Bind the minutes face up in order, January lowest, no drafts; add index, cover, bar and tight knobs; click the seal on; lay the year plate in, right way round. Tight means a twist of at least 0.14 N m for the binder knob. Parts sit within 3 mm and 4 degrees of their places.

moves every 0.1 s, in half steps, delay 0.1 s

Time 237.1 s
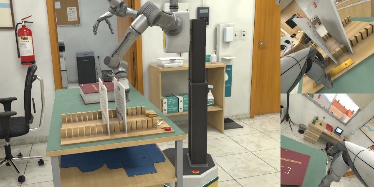C513 R435508797500600500400500504104t509490633i525612635m507613635r489613631e463466883 L471604650500600500478500598015t516471622i518427624m507453580r489456571e514483665

L502536497
L506532495
L506528492t501498500i500499501
Lt501495500i500503501
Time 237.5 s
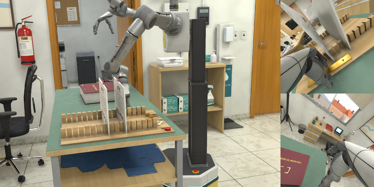C513 R435508799500600500400500504104t509490633i525612635m507613635r489613631e463466883 L471611651500600498480502598013t516471622i518431623m507453580r489456571e509488667

L508518488
Lt501495500i501505500
Lt501495500i501505500
Lt501495500i500499500
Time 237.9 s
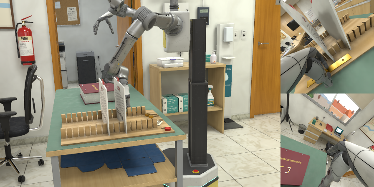C513 R435508798500600500400500504104t509490633i525612635m507613635r489613631e462466883 L471612650500600497480503598005t517466622i519437623m507453580r489456571e507489667

Lt500499500i499496503
Lt500496498i499498501m500500499r500500499
Lt501494498i500501500m500500496r500500497
Lt501491497i501503499
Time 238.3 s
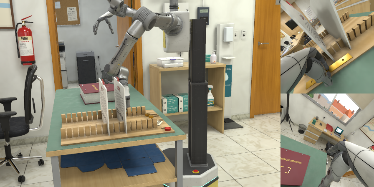C513 R435508798500600500400500504104t509490633i525612635m507613635r489613631e462466883 L471613650500600498479502598001t517465623i520442621m507453580r489456571e508489667

Lt501491497m500500496r500500497
Lt501492497i500502500m500500497r500500497
Lt500494498m500500497r500500497
Lt500494499m500500497r500500497
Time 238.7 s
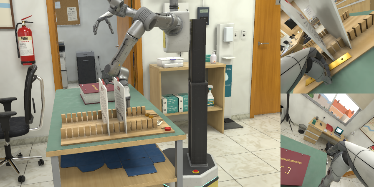C513 R435508797500600500400500504104t509490633i525612635m507613635r489613631e462466883 L471614649500600500479500598000t518460621i521447619m507453575r489456567e509489666

Lt500494499m500500497r500499497
L504496501t500494498i500500501m500500497r500499497
L504482501t500494498i500501501m500500497r500499497
L503466499t500495498
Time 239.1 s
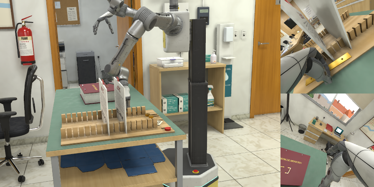C513 R434508797500600500400500504104t509490633i525612635m507613635r489613631e463466883 L471613649500600500479500598000t518459621i521447620m507453572r489456563e509489666

L503454499t499499499i499496501m500500501r500500501
L503452502t499507500i498487502m500502504r500501506
L502464504t498512501i497482503m500501508r500503507
L501478503t498512501i498485502m500500505r500501506
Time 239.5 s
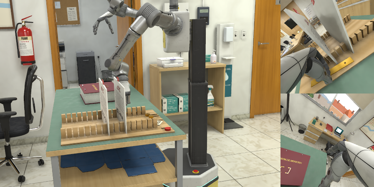C513 R435508797500600500400500504104t509490633i525612635m507613635r489613631e463466883 L472605649500600500479500598000t518460621i520442621m507453572r489456564e514483665

L499488502m500500503r500500505
L502494501m499499504r500499503
hold
hold
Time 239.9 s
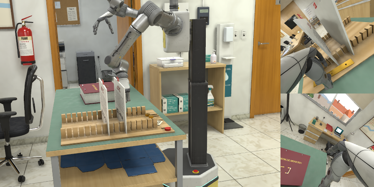C513 R434508797500600500400500504104t509490633i525612635m507613635r489613631e463466883 L471603649500600500479500598015t516471622i518427624m507454578r489457571e516482664

L505520496498504499500
L508540491498508499500
L506544495
L506542495
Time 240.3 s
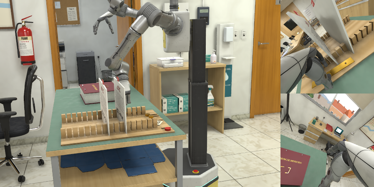C513 R435508798500600500400500504104t509490633i525612635m507613635r489613631e463466883 L472606649500600500482500598013t516472622i518431622m506453580r489457571e514484665

L506538492i499493502
L508532488t500499500i499497502
Lt501495500i500502501
hold
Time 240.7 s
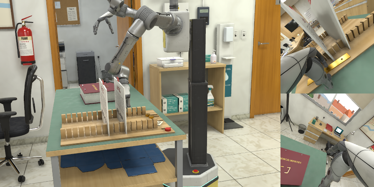C513 R435508799500600500400500504104t509490633i525612635m507613635r489613631e462466883 L472612649501600496483504598014t516472622i518431623m506453580r489457571e509488666

L508514491t501496500i501504500
Lt501496500i500503501
L506504495t501496500i500501502
Lt501496500i500501502
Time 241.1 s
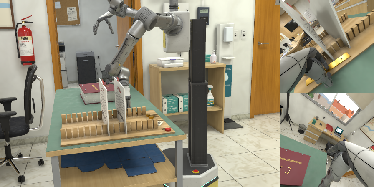C513 R435508797500600500400500504104t509490633i525612635m507613635r489613631e462466883 L472613648501600497483503598003t517466622i520441621m506453580r489457571e510489666

Lt501496500i500501502
Lt501496500i500501502
Lt501496500
Lt500496500
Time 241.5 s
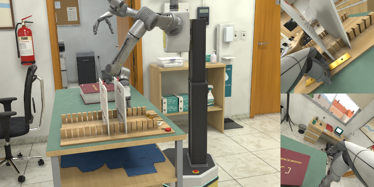C513 R435508797500600500400500504104t509490633i525612635m507613635r489613631e462466883 L472613647500600498483502598000t518461622i520446621m506453580r489457571e510489666

Lt500499500i499497502
Lt500496498i499500500m500500498r500500498
Lt500493497i500503499m500500496r500500497
Lt501493497r500500497
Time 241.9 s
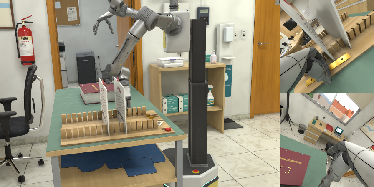C513 R435508797500600500400500504104t509490633i525612635m507613635r489613631e463466883 L472613648500600499483501598000t518460622i520446621m506453579r489457570e511488665

Lt500493498m500500497r500500497
Lt500493498i500502500m500500497r500500497
Lt500493498m500500497r500500497
Lt500493498m500500497r500500497
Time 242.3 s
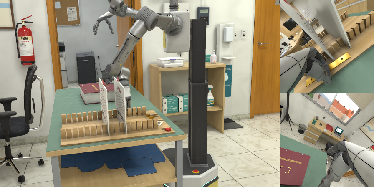C513 R435508797500600500400500504104t509490633i525612635m507613635r489613631e463466883 L472613648500600500483500598000t518459622i520447620m507453575r489456566e511488666

L502500501t500494498
L502490501t499501500i499494504m501500500r500499500
L503478502t497515506i497477509m500500502r500500504e499488502
L508476510496498499500t495524509i496469509r500501506
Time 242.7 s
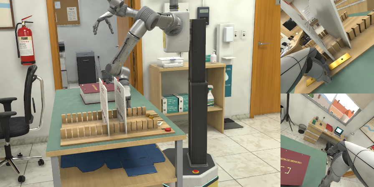C513 R434508797500600500400500504104t509490633i525612635m507613635r489613631e463466883 L472612648500600500483500598000t518460622i520444623m507453573r489456565e511488665

L514478515491494499500t495528507i497465507m500500502r500501506
L518482517491492499500t497518502i498472502m500500506
L516486516492492497500i499479500
L512492508i499485499
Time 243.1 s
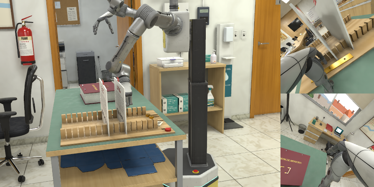C513 R434508798500600500400500504104t509490633i525612635m507613635r489613631e463466883 L475608651501600494479506598041t513488630i517409632m507453578r489457571e511485666

L506496502m500500501
Li499493499
Li499495499
Li499496499
Li499497499
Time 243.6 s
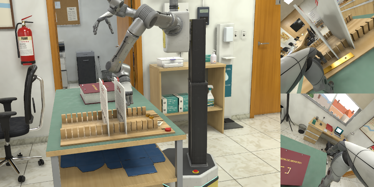C513 R434508797500600500400500504104t509490633i525612635m507613635r489613631e463466883 L475608652502600493478507597045t512489630i517404632m507453580r489457571e510485666

Lt500501502i499496501
L503496502t499504504i499492503
L503496507501498503500t499506503i499489503
L502498508t499506502i499491502
L502500508503498502500
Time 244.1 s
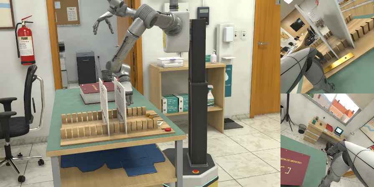C513 R434508797500600500400500504104t509490633i525612635m507613635r489613631e463466883 L475608652501600494477507597054t511494633i516397635m507453580r489457571e510485666

L501506506i500499500
L501512503i500505500
L501514503i501507500
L503512502
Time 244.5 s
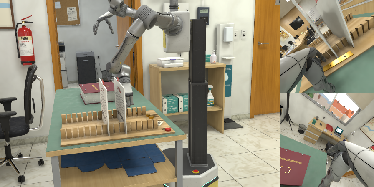C513 R435508797500600500400500504104t509490633i525612635m507613635r489613631e463466883 L475610653501600495477505597056t511497634i516397635m507453580r489457571e510486666

L503506502
Li500501500
L500500510
L498500518i500502500
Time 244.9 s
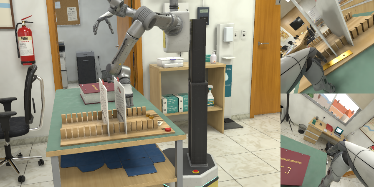C513 R435508797500600500400500504104t509490633i525612635m507613635r489613631e463466883 L475611653501600495477505597055t511497634i516400635m507453580r489457571e508488667

L497500522
L497498522i500504501
L496498524i500505501
L497498522i500505501
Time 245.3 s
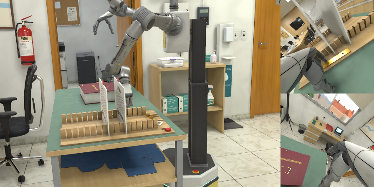C513 R434508797500600500400500504104t509490633i525612635m507613635r489613631e463466883 L474611657501600494477506597055t511497634i516399635m507453580r489457571e507488667

L500500514i500505501
L501498506i500505501
L503488499i500506501
L503476495t500499500i500501500
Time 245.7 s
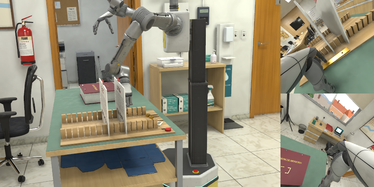C513 R435508797500600500400500504104t509490633i525612635m507613635r489613631e463466883 L474611659501600495477505597054t511497634i516401636m507453580r489457571e506488668

L506462487t501495499i501497499
L507456483t502492496
L500468478502502501500t502490493i500497500
L496484478504502501500t503490490
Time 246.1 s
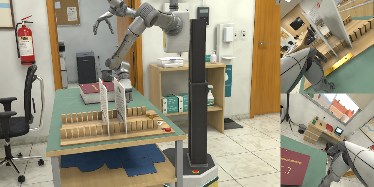C513 R435508797500600500400500504104t509490633i525612635m507613635r489613631e463466883 L474604656501600495477505597048t512490632i517400635m507453580r489457571e511484666

L492492476507500500500t502490492
L493494478506500502500t502490495
L496494488503500502500t501492498i500499500
hold
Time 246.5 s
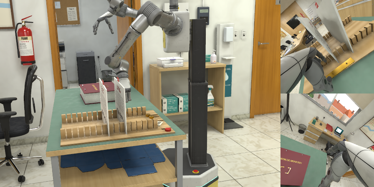C513 R434508797500600500400500504104t509490633i525612635m507613635r489613631e463466883 L472603651500600500477500597036t515477622i516399636m507453580r489457571e515482664

Lt500498500
hold
Li500499500
hold
Lt498506504i500501500
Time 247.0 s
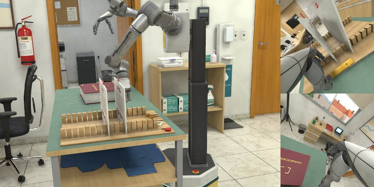C513 R434508797500600500400500504104t509490633i525612635m507613635r489613631e463466883 L472602651500600500477500597033t516474622i516398636m507453580r489457571e515482664

Lt498507505i501506501m500500498r500499498
Lt498502504i500510501m500500496r500500497
Lt499497501i500510501r500500497
L502498501t499506501i500495499m500500502r500500502
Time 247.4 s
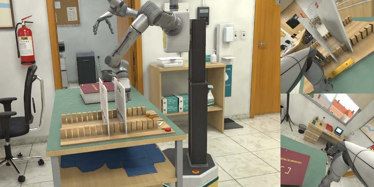C513 R435508797500600500400500504104t509490633i525612635m507613635r489613631e463466883 L472602651500600500477500597034t514480627i516406637m507453578r489457569e515482664

Lt500504497i500494499
Lt500501495i500498499
Lt502493495i500507496
Lt502492498i500510493
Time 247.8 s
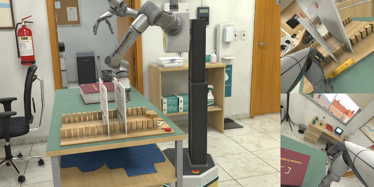C513 R434508797500600500400500504104t509490633i525612635m507613635r489613631e463466883 L472602651500600500477500597037t514481623i516404636m507453580r489456572e515482664

Li500510490
Li500509491
L502496504500498500500i500509495
L500490507500492500500i501509498
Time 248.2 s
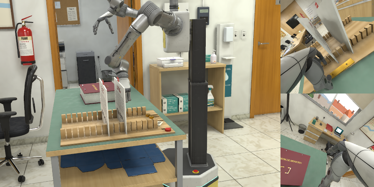C513 R435508797500600500400500504104t509490633i525612635m507613635r489613631e463466883 L472602651500600500477500597023t516474622i516418624m507453580r489456572e515482664

L498486511500490500500t500499500i500503500
Lt500502501i500501500
Lt500502499i501505499m500500499r500500499
Lt500499500i500501500m500501500r500500499
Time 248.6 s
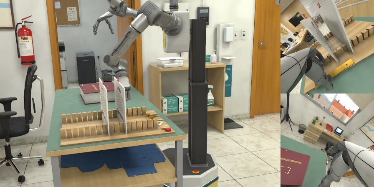C513 R434508797500600500400500504104t509490633i525612635m507613635r489613631e463466883 L472601652500600500473500596021t515475623i517423624m507453580r489456572e515481665

Lt500497499i500502499
Lt501498500i500499500r500500501
Lr500500501
L502508501m500499500
